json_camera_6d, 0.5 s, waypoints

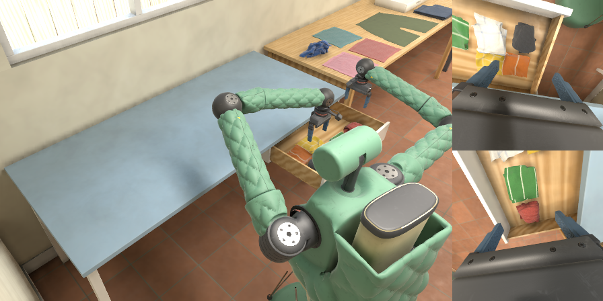R 709 -269 1994, 1 75 66, -68 -48 56, 107. L 447 -83 1786, 2 75 66, -74 45 -50, 110. Base. Camera 2031, -1 -75 -66
{"right": {"position": [0.709, -0.269, 1.994], "rotation": [-0.736, 0.451, -0.505, -0.677, -0.480, 0.558], "gripper": 0.107}, "left": {"position": [0.447, -0.083, 1.786], "rotation": [0.674, 0.478, -0.563, -0.739, 0.452, -0.500], "gripper": 0.110}, "base": [0.000, 0.000, 0.000]}

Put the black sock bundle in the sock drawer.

{"right": {"position": [0.615, -0.281, 1.876], "rotation": [-0.779, 0.416, -0.469, -0.626, -0.509, 0.590], "gripper": 0.107}, "left": {"position": [0.285, -0.100, 1.676], "rotation": [0.585, 0.529, -0.615, -0.811, 0.398, -0.429], "gripper": 0.110}, "base": [0.000, 0.000, 0.000]}
